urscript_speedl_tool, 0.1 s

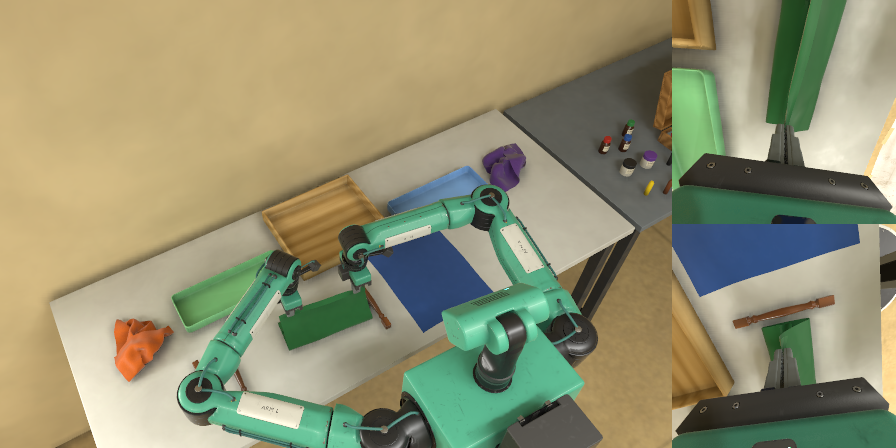R 22 1464 987, 1 100 0, 40 0 -92, 2. L -162 1464 913, 0 100 0, 40 0 -92, 2. Base. Camera 1566, -2 77 64, 100 2 0

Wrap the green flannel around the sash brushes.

speedl(in_tool([-0.001, -0.070, 0.050, 0.00, 0.00, 0.00]), a=5) # right
rq_move(255) # right
speedl(in_tool([-0.003, -0.075, 0.044, 0.00, 0.00, 0.00]), a=5) # left
rq_move(244) # left
set_base([0.000, 0.000, 0.00])
